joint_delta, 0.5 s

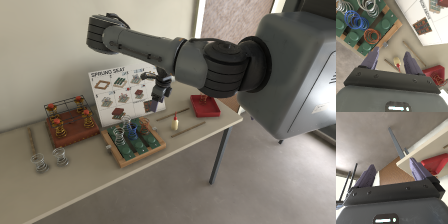R joints -41 9 -16 142 48 -77 -11, 251 -244 110, 35 0 -94, 33 94 12, 94. L joints 94 43 -115 113 -72 -17 25, 445 247 166, 16 12 -98, 72 -69 3, 69. Torso joints 636. Base. Camera -319 528 773, 71 -32 -62, -37 -93 5

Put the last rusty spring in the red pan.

R499493503498498502495500 L502612477513511516499500 B500500500
